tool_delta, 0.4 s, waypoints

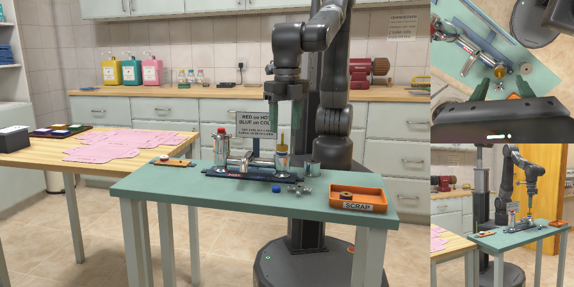R 180 208 890, 0 100 0, 91 0 42, 60. Camera 1175, -1 27 96, 100 3 0

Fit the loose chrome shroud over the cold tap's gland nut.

R489556526500499404500
